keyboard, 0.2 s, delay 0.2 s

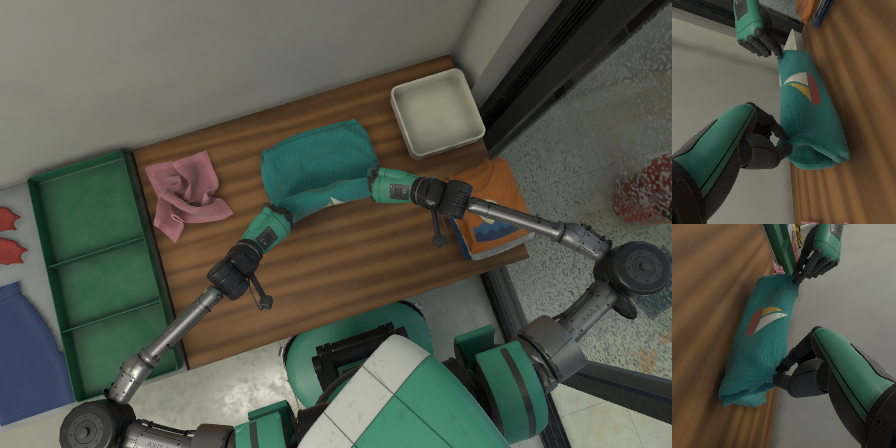R 99 1019 273, -17 82 55, -98 -11 -14, 0, tips 15 38 125, 17 52 126, 6 45 63, -10 43 56, -22 42 51. L -140 1017 188, -17 82 55, -84 17 -51, 0, tips 16 -48 123, 16 -66 125, 7 -45 63, -10 -43 56, -22 -42 51. Base. Camera 1164, 0 99 17, 100 0 0

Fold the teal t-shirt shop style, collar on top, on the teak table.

R> d7 f20 s21 k1 l1 L> d8 f20 s21 k2 e1
